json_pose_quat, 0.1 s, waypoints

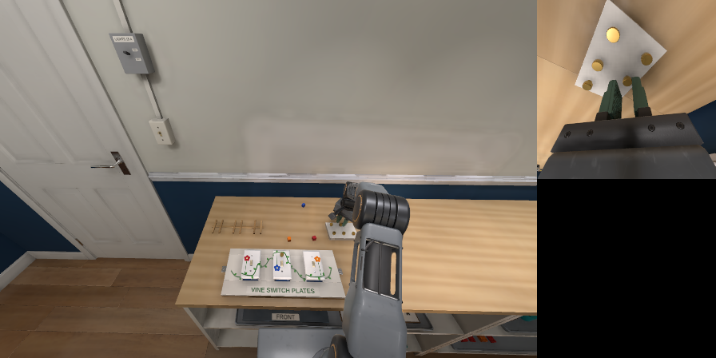R 592 -182 56, 0 0 -100, 72 69 0, 20. Base. Camera 27 167 731, 80 0 -60, 1 -100 0
{"arm": {"position": [0.592, -0.182, 0.056], "rotation": [0.000, 0.392, 0.920, 0.002], "gripper": 0.020}, "base": [0.000, 0.000, 0.000]}

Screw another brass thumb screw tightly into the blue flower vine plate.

{"arm": {"position": [0.593, -0.182, 0.046]}}
